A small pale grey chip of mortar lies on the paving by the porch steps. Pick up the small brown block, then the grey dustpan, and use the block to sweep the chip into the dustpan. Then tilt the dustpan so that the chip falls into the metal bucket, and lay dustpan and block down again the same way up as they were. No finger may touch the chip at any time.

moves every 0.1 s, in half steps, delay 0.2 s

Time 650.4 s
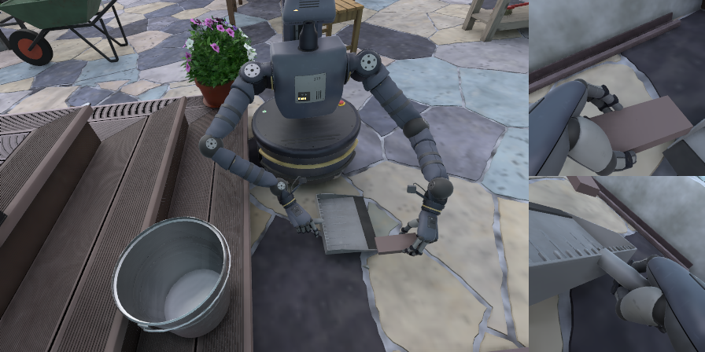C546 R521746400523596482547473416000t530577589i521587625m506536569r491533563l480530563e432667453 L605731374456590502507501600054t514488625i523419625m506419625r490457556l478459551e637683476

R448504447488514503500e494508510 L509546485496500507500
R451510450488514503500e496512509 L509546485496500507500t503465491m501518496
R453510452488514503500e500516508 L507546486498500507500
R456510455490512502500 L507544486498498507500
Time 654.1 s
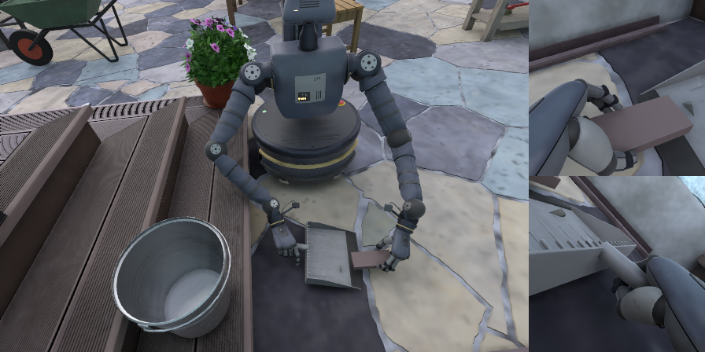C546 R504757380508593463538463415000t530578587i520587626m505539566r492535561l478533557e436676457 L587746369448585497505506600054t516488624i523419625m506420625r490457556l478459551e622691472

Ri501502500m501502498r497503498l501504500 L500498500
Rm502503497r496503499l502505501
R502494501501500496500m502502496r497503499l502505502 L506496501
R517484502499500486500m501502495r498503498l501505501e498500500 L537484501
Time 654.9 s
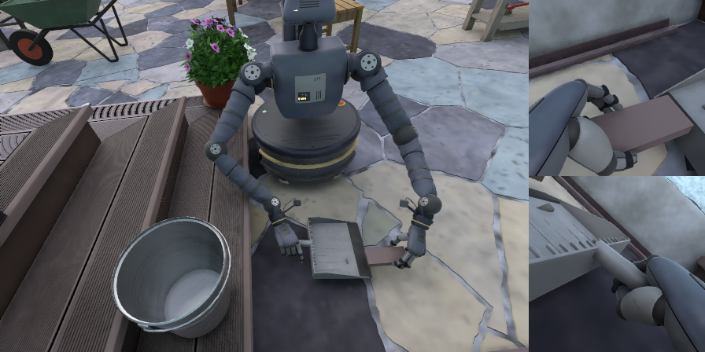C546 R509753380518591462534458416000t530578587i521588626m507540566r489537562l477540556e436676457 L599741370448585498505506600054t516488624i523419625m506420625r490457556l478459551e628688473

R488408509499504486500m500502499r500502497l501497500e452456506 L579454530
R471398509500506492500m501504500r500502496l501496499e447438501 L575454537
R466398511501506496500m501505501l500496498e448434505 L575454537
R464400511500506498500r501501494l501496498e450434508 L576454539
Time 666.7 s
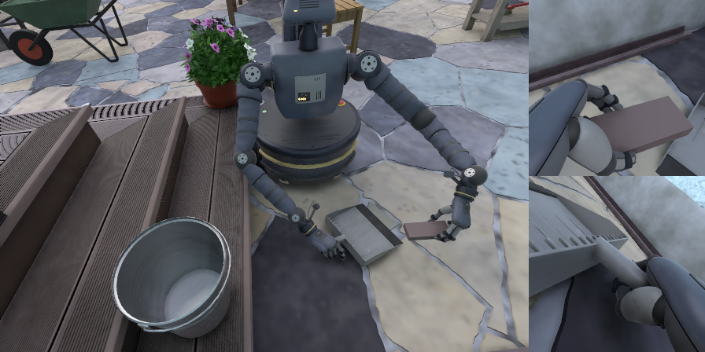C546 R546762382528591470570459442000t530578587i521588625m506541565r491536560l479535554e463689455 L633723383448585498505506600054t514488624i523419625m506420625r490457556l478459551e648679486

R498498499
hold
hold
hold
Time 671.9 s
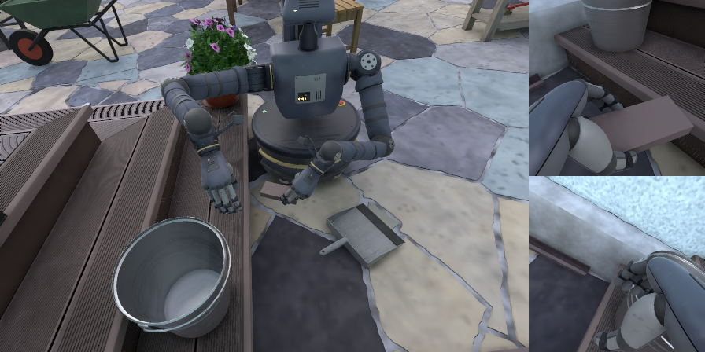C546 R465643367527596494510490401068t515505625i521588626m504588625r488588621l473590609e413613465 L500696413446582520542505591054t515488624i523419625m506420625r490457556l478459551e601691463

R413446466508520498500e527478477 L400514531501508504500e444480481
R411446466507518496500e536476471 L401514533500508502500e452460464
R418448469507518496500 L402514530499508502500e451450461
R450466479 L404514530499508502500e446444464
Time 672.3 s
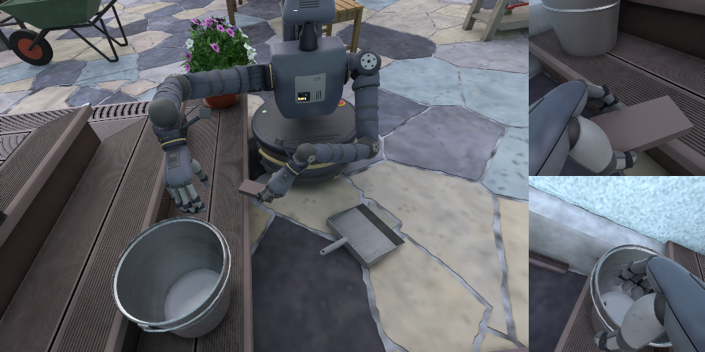C546 R447631360529595495496496400068t515505625i521588626m504588625r488588621l473590609e417609462 L479700420446581524548506588054t515488624i523419625m506420625r490457556l478459551e586690461

L404514530500508502500e437440468
R496500499 L402514530500508502500e428438475
L410512526500508502500e426440485
L444506516e451460494
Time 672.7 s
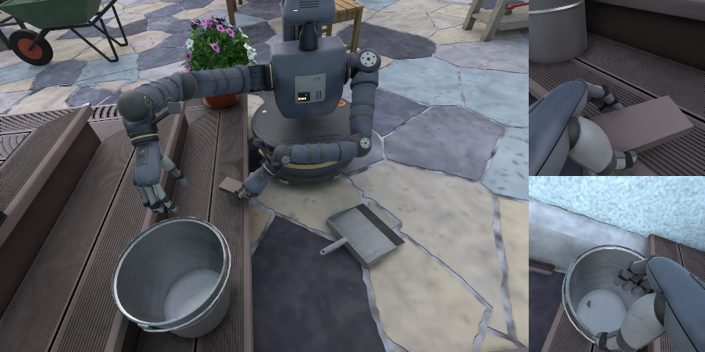C546 R435624356531595496488500401068t515505625i521588626m504588625r488588621l473590609e424605456 L457704427447581527553507584054t515488624i523419625m506420625r490457556l478459551e574678453

hold
L501500498
hold
L500500500
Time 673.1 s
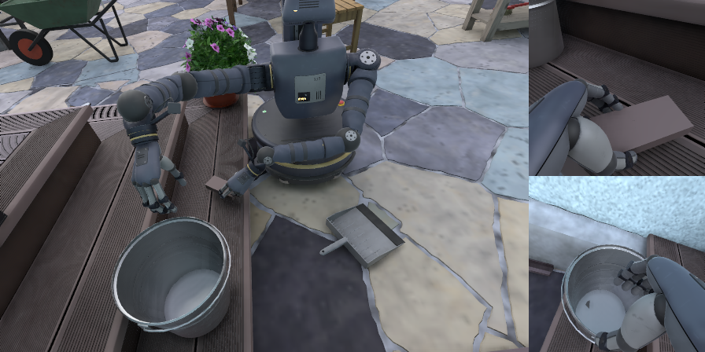C546 R435624356531595496488500401068t515505625i521588626m504588625r488588621l473590609e424606457 L444706430448581529556507582054t515488624i523419625m506420625r490457556l478459551e563670451

L500514500
L500528500500502498500
L500530500e495502503
L500524500500500498500e498496499
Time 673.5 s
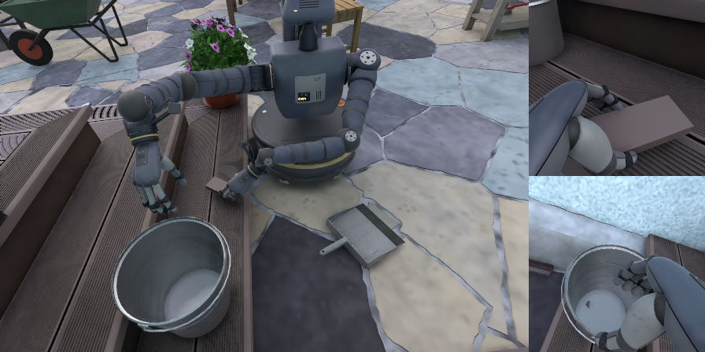C546 R435624356531595496488500401068t515505625i521588626m504588625r488588621l473590609e424606457 L445709430448581529557507582054t515488624i523419625m506420625r490457556l478459551e563671452

L500516500e499494496
L502514500e499494496
hold
L500500500
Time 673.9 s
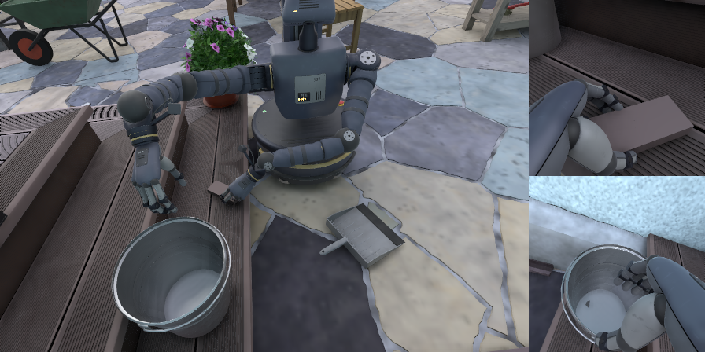C546 R435624356531595496488500401068t515505625i521588626m504588625r488588621l473590609e424606457 L445714430449581529557506582054t515488624i523419625m506420625r490457556l478459551e562670451

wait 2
Lt501481498i499510499m500509498
Lt499500500i500501500m500501500
Lt500501500i500498500m500499500
Lt501502500i500497500m500497500
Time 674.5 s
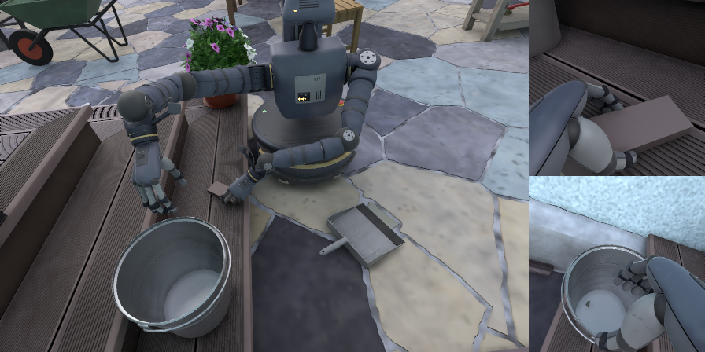C546 R435624356531595496488500401068t515505625i521588626m504588625r488588621l473590609e424606457 L445714430449581529557506582054t515488624i523419625m506420625r490457556l478459551e562670451

Lt501502500i500496500m500496500
Lt501508499i500493500m500492500r500501502l500501501
Lt500514499i500486500m500485500r500502504l501503503
Lt500511500i500490500m500489500r500501503l500502505
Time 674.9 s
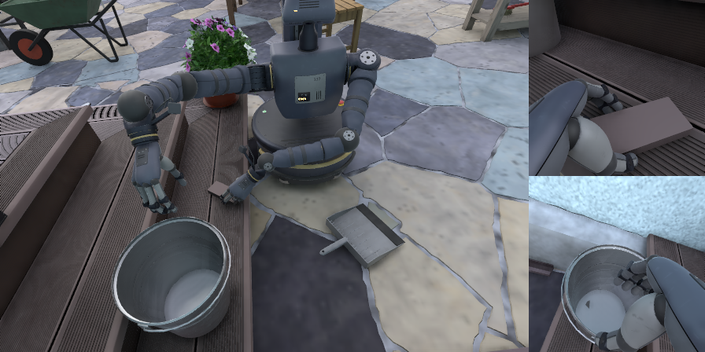C546 R435624356531595496488500401068t515505625i521588626m504588625r488588621l473590609e424606457 L444714430449581529557507582061t515492625i524416625m506417625r490457556l478459551e562670451

Lt500505500r500501506
Ll500500502
Lr500501504l501500502
hold
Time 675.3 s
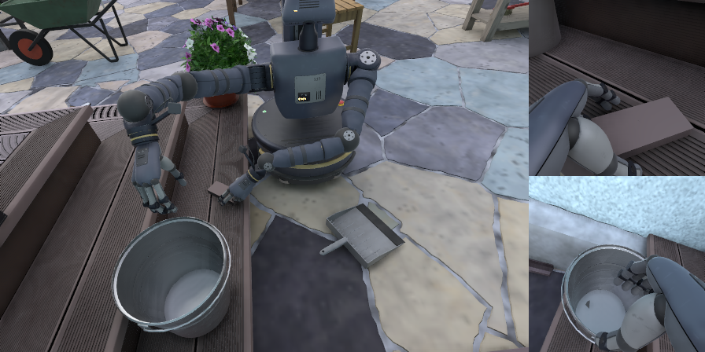C546 R435624356531595496488500401068t515505625i521588626m504588625r488588621l473590609e424606457 L445714430449581529557507582085t515504624i524404626m506404625r490459560l478461555e562670451

Lr500500502
Ll500500502
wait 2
L502490500l500500501
L504472499
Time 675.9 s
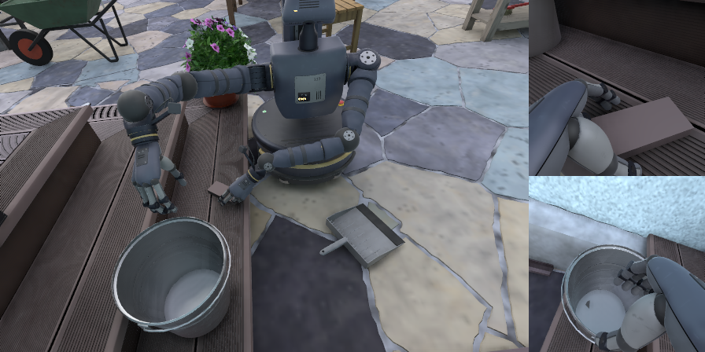C546 R435624356531595496488500401068t515505625i521588626m504588625r488588621l473590609e424606457 L445714430449581529557506582084t515503624i524404625m506404625r490460566l479461559e562670451

L514456497
L529452493
L548454484
L565458478e565476472
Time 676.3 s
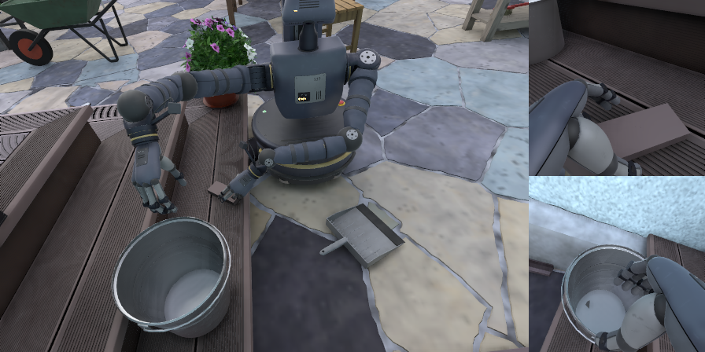C546 R435624356531595496488500401068t515505625i521588626m504588625r488588621l473590609e424606457 L448706429449581528556507582085t515503624i524404625m506404625r490460566l479461559e566667448

L572462476
L574464476
L575462477
L576462475
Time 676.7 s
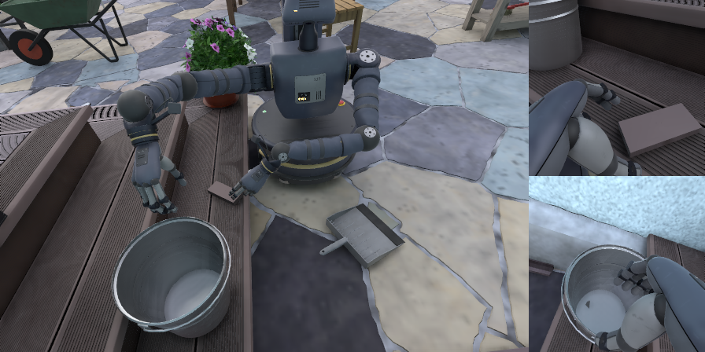C546 R435624356531595496488500401068t515505625i521588626m504588625r488588621l473590609e424606457 L463697425449581528556507582085t515503624i524404625m506404625r490460566l479461559e581663443

L574462476e572472491
L574464476e570470493
L557472482e553478497
L527486491
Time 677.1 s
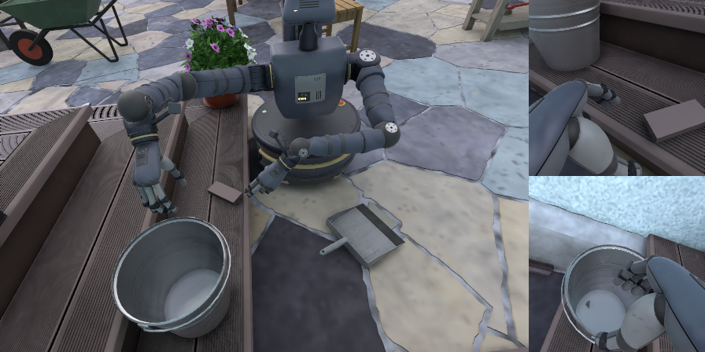C546 R435624356531595496488500401068t515505625i521588626m504588625r488588621l473590609e424606457 L477690420449581528556507582085t515503624i524404625m506404625r490460566l479461559e593659442

L506496499
hold
hold
hold
hold
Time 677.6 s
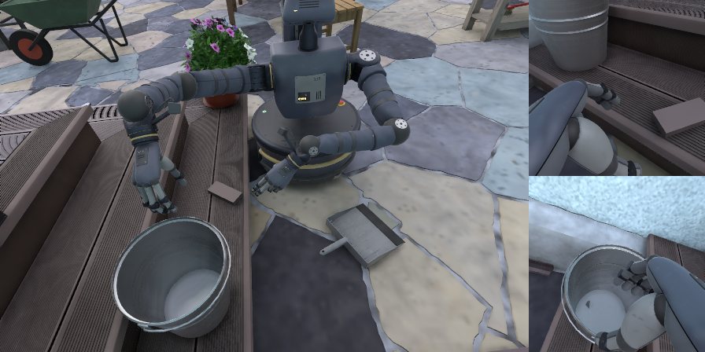C546 R435624356531595496488500401068t515505625i521588626m504588625r488588621l473590609e424606457 L483687418449581529557507582085t515503624i524404625m506404625r490460566l479461559e600657442

L498502500
hold
L500502500
hold
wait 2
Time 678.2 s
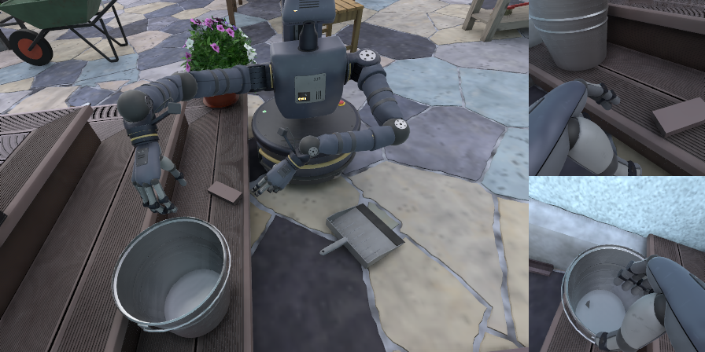C546 R435624356531595496488500401068t515505625i521588626m504588625r488588621l473590609e424606457 L483688418449581529557506582085t515503624i524404625m506404625r490460566l479461559e600657442

hold
hold
hold
hold
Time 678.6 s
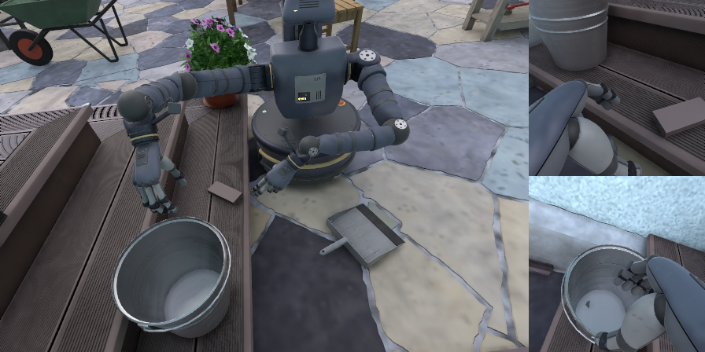C546 R435624356531595496488500401068t515505625i521588626m504588625r488588621l473590609e424606457 L483688418449581529557506582085t515503624i524404625m506404625r490460566l479461559e600657442

hold
hold
hold
hold
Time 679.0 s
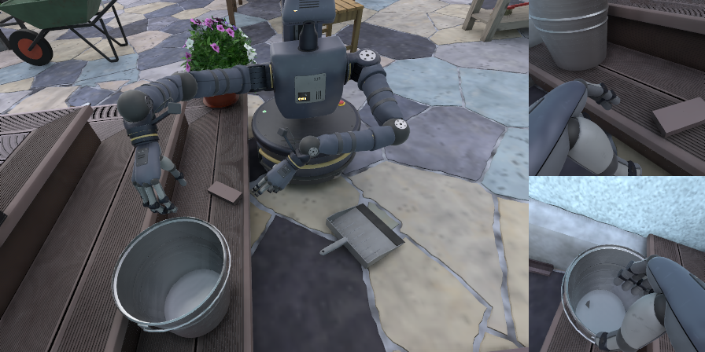C546 R435624356531595496488500401068t515505625i521588626m504588625r488588621l473590609e424606457 L483688418449581529557506582085t515503624i524404625m506404625r490460566l479461559e600657442

done
